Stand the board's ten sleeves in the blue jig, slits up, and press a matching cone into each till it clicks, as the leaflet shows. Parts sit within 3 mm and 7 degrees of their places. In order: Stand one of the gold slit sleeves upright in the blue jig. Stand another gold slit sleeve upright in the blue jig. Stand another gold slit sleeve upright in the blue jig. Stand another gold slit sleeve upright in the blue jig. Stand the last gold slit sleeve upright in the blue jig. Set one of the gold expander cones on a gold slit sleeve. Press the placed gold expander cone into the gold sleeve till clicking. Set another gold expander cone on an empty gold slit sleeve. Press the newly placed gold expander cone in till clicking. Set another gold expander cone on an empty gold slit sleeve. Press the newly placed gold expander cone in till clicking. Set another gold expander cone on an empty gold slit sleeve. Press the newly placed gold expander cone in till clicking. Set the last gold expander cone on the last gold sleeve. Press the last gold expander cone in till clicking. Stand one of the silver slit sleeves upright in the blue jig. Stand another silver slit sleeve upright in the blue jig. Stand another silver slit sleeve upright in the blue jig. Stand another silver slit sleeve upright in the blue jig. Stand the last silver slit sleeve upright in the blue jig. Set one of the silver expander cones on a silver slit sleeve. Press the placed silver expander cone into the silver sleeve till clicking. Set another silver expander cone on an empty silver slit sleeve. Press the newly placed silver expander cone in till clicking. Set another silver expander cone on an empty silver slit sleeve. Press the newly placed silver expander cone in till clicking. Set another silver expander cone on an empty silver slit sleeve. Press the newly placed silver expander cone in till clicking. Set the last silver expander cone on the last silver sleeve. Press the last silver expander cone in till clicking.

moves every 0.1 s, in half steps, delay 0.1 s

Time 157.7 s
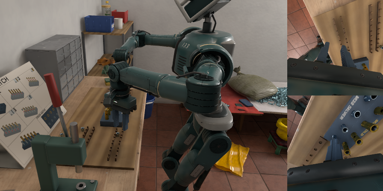C525 R472627524500600499432500427000e491566596 L480614433500600500417500556032e537556384

R503506508 L473504505500496500500
R505484518501502499500 L444510510500492500500
R509470555500508500500 L406522518499484499500
R515462592500516500532 L383532525500474500497
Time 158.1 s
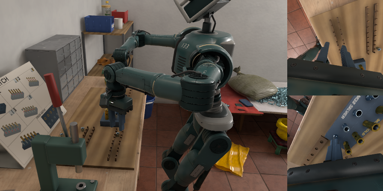C525 R472626525501600500432501427000e492565598 L475616434500600500415500553032e532555386

R520472618499524499500 L371538529499466501500e390482567
R520478624500528500500 L365542529499460501500
R522482625500532500500e578486607 L362544527499458501500
R520484624501534499500e583486595 L368546526500460503500
